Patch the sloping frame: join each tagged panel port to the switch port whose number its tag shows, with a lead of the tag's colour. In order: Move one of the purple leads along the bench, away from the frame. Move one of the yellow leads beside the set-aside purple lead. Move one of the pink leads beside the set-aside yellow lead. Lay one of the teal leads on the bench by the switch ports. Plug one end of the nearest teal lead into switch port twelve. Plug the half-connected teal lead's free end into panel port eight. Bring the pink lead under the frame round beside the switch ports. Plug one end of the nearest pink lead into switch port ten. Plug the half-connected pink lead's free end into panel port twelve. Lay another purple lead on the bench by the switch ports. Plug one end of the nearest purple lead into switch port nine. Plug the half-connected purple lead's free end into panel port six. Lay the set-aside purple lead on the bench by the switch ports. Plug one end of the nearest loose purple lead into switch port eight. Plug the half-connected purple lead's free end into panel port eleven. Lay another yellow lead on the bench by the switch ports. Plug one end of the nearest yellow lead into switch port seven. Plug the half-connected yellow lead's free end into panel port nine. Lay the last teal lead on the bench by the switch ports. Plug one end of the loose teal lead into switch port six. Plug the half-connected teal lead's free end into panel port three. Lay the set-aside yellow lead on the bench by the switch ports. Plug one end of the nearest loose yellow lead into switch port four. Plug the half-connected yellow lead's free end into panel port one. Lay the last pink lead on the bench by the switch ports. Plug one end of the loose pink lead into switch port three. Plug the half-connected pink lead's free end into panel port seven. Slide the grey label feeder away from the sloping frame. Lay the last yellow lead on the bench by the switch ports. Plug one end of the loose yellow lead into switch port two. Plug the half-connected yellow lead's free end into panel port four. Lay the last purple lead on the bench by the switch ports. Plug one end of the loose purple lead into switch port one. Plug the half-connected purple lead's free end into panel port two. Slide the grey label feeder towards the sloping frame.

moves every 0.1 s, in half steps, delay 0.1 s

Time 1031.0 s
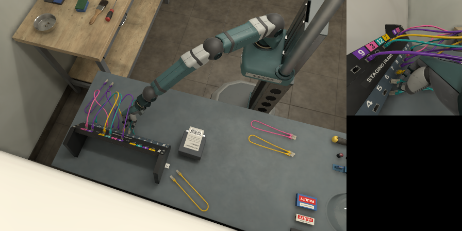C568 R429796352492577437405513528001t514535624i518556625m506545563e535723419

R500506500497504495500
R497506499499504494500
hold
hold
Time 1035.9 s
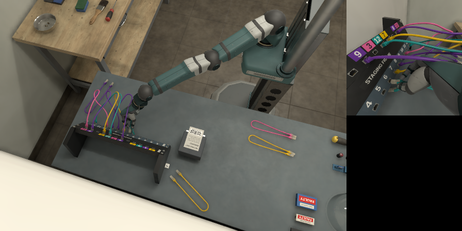C568 R429795354500581441407522530001t513534624i518556625m506545563e536747420

R499498503501500497500e491434495
R503498505503498496500e492424497
R509498509
R516496515504498498500
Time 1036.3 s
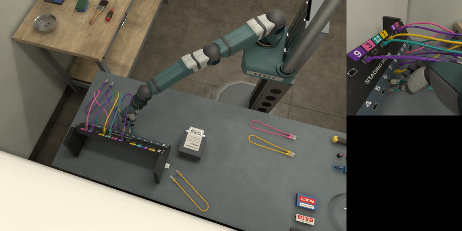C568 R430795354502582443407522529001t513534624i518556625m506545563e535735419

R522492518503498496500
R529494519
R530494517t503514496i500489496
R527494516502498499500t503512497i500491497
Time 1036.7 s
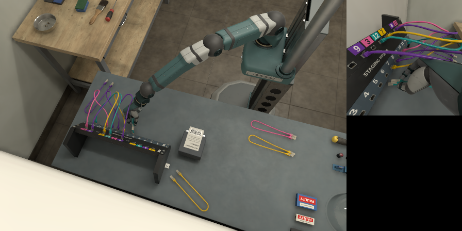C568 R433794357503583444407523529001t513535624i518557625m506545563e535718420

R519496513t503511497
R511498508501500497500t502506498i500495498
R504500503501500497500i500494498
hold
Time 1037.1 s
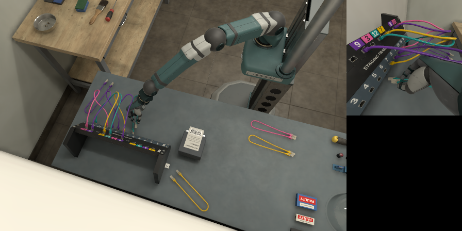C568 R438793360504583445407524529001t514535624i517558625m506545563e536710420

Rm500500501
hold
hold
R503500501
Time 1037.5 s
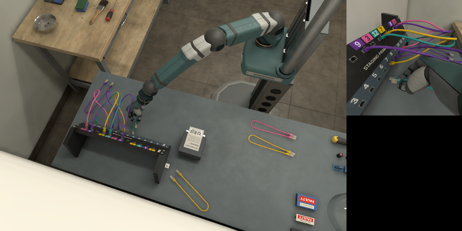C568 R438793360504583445407524529002t514535624i516558625m506545563e536710420

R509504500496500506500
R520508500491502513500
R532516498485502520500
R543520497481502526500
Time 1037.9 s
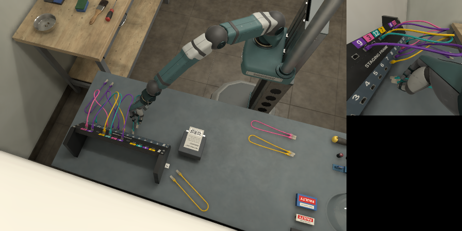C568 R440794359499581441406519528002t514535624i516558625m506545563e537707420

R552524498479502530500t501508498i501491497
R556524496476502529500t501509498i502490497
R557524495480500523500t501511497i502488496m500500499
R554524492485498516500t501512496i502487495
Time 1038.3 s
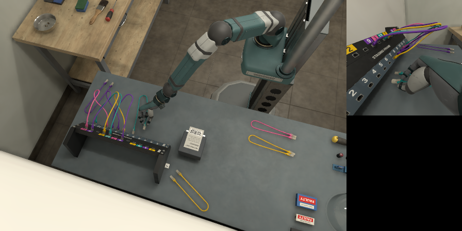C568 R449798359485571431404506528001t513535624i516558625m506545563e540700420

R553522491491498509500t501511497i501489496
R550522490493498503500t502506499i501494498
R540524492496498502500
R530528493498498501500t502506498m500500501
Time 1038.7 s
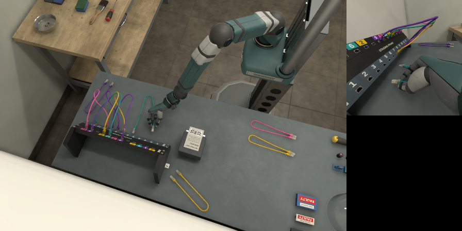C568 R461803357481563425403501526002t512535624i516558625m506545563e542700417

R517528494
R508524498
R502514499500500500500
R498504501
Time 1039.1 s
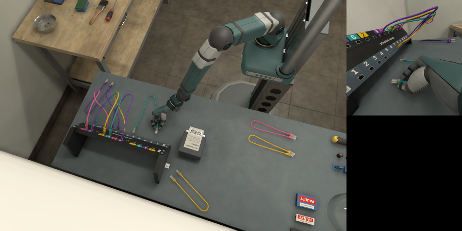C568 R464808356481563425403501525002t513535624i517558625m506545563e542703415

hold
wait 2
Rt500503499i500497499
Rt500501500i500499500
Rt500498500i500502500
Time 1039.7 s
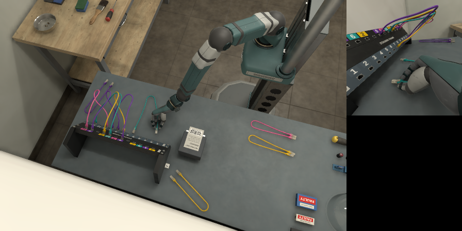C568 R464809356481563425403501525002t513535624i517558625m506545563e541703415

Rt501496500i500504500
Rt501494500i499506500m500500502
Rt502494500i499506500m500498504
Rt502497500i499504500m500497505
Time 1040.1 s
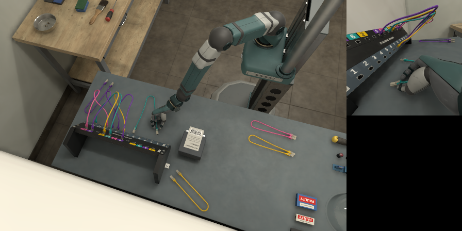C568 R464809356481563425403501525007t513531624i516562625m506545564e541703415

Rm500499506
hold
Rm500501504
R501492502m500501503
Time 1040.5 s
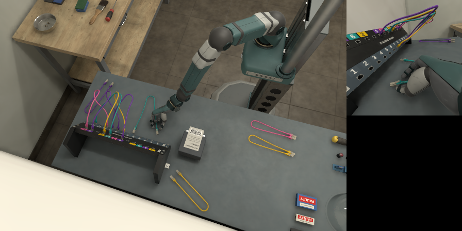C568 R464809356481563425403501525011t515528624i516566625m506543570e541703415

R502476504m500500502
R489468505496504502500m500500502
R468472506488508503500
R443486507481512507500
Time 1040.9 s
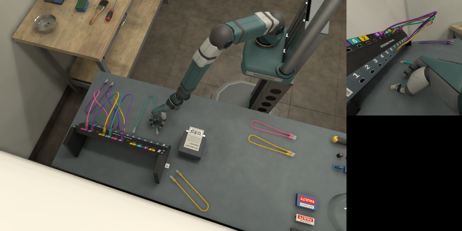C568 R463805357480562424403501526012t515528624i516566625m507543573e542701416

R428498507474514510500
R425508509472514511500
R428514512474514510500
R439518511478510510500
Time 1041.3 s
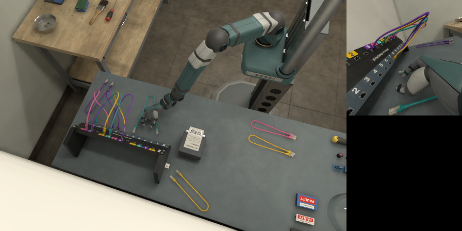C568 R449803358470548418406500535012t515528624i516566625m507543574e538710418

R453516509484508508500
R470512507489506505500
R486504507
hold
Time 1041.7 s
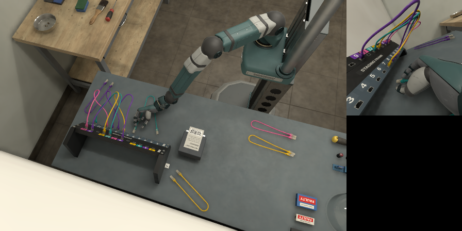C568 R440806358463536415408500540012t515528624i516566625m507543574e535722419

hold
hold
hold
R515490499500498500500
R533480500
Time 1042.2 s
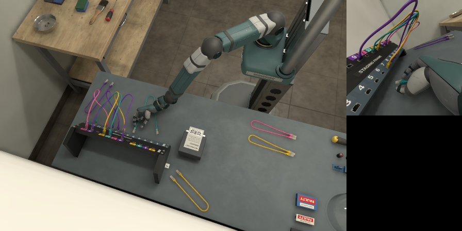C568 R438806359462535414409500540012t515528624i516566625m507543574e535722419

R549470497500496500500
R560464496500496500500
R575454491500494500500
R593446487500492500500
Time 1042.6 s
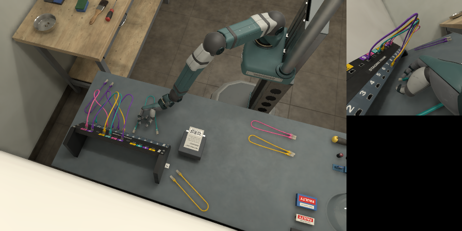C568 R448801359464535414408500538012t515528624i516566625m507543574e537712418

R610438481500488500500
R619434480500488500500
R622430478500486500500
R620432479500486500500
